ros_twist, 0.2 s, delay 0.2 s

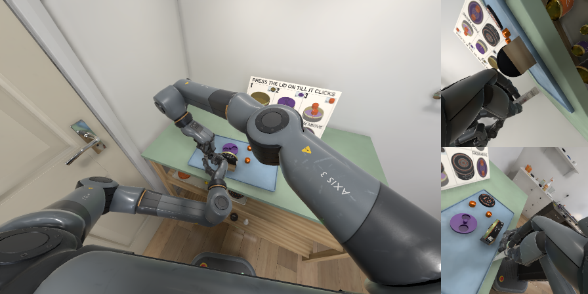R 493 123 954, -3 0 -100, -26 -97 1, 2, tips 18 38 123, 24 54 124, 6 58 124, -14 43 57. L 485 115 902, 66 75 -8, -75 66 5, 10, tips 17 -32 124, 25 -59 125, 6 -59 124, -14 -43 56. Base. Camera 127 11 1401, 65 9 -75, 14 -99 0

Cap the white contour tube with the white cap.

right_twist: {linear: {x: -0.001, y: 0.002, z: 0.003}, angular: {x: 0.00, y: -0.02, z: -0.01}}
right_gripper: {position: 0.000}
right_thumb: {thumb_x: 0.005, thumb_y: 0.020, thumb_z: -0.004}
right_index: {index_x: -0.002, index_y: -0.011, index_z: -0.006}
right_middle: {middle_x: 0.000, middle_y: -0.001, middle_z: -0.001}
right_ring: {ring_x: 0.000, ring_y: -0.005, ring_z: 0.009}
left_twist: {linear: {x: 0.000, y: 0.000, z: 0.000}, angular: {x: 0.00, y: 0.00, z: 0.00}}
left_gripper: {position: 0.000}
left_thumb: {thumb_x: 0.000, thumb_y: 0.000, thumb_z: 0.000}
left_index: {index_x: 0.000, index_y: 0.000, index_z: 0.000}
left_middle: {middle_x: 0.000, middle_y: 0.000, middle_z: 0.000}
left_ring: {ring_x: 0.000, ring_y: 0.000, ring_z: 0.000}
cmd_vel: {linear: {x: 0.000, y: 0.000}, angular: {z: 0.00}}
